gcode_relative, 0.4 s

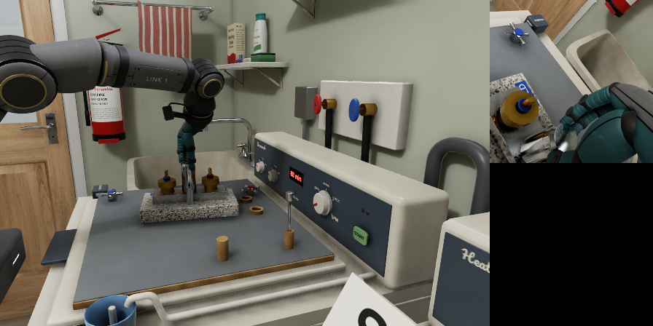R 538 164 132, 1 -8 -100, -13 99 -8, 25, tips 12 20 105, 20 59 105, 5 58 105. Base. Camera 414 -615 335, 31 92 -25, 95 -32 0

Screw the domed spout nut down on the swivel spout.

G91 G1 X0.1 Y-0.1 Z-0.9 A0.0 B-0.2 C-44.1 S10.2
M100 (index) 0.1 -1.7 -0.1
